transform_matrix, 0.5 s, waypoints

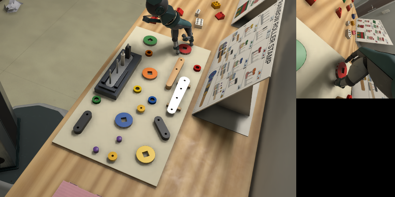R 706 -9 23, 22 -38 -90, 87 50 0, 43, tips 15 6 124, 15 86 126, 6 43 69. Base. Camera 289 -805 763, 22 59 -78, 97 -24 10
matrix: -0.452 0.866 0.215 0.706 0.779 0.501 -0.377 -0.009 -0.434 -0.003 -0.901 0.023; gripper: 0.043; thumb: 0.015 0.006 0.124; index: 0.015 0.086 0.126; middle: 0.006 0.043 0.069
base: 0.000 0.000 0.000

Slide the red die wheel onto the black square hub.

matrix: -0.452 0.866 0.214 0.705 0.780 0.500 -0.377 -0.009 -0.433 -0.004 -0.901 0.023; gripper: 0.030; thumb: 0.015 0.017 0.124; index: 0.016 0.078 0.125; middle: 0.007 0.044 0.071
